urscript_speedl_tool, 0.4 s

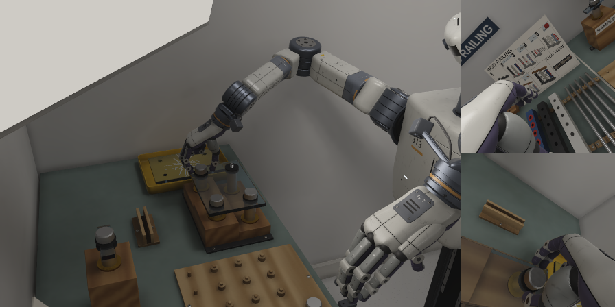R -77 672 1084, 0 100 0, -100 0 -9, 43, tips 15 18 124, 24 76 126, 6 76 125, -10 40 65, -22 39 59. L 209 460 470, 0 100 0, 96 0 30, 96, tips 15 12 123, 21 -106 124, 4 -106 125, -13 -107 122, -28 -104 102. Base. Camera 1596, 0 50 87, 100 0 0

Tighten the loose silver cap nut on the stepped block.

speedl(in_tool([0.000, -0.001, -0.001, 0.00, 0.00, -1.53]), a=5) # right
rq_move(141) # right
set_thumb([0.000, 0.000, 0.000]) # right
set_index([0.000, 0.000, 0.000]) # right
set_middle([0.000, 0.000, 0.000]) # right
set_ring([0.000, 0.002, 0.003]) # right
set_little([0.000, 0.000, 0.000]) # right
speedl(in_tool([0.000, 0.000, 0.000, 0.00, 0.00, 0.00]), a=5) # left
rq_move(0) # left
set_thumb([0.000, 0.000, 0.000]) # left
set_index([0.000, 0.000, 0.000]) # left
set_middle([0.000, 0.000, 0.000]) # left
set_ring([0.000, 0.000, 0.000]) # left
set_little([0.000, 0.000, 0.000]) # left
set_base([0.000, 0.000, 0.000])
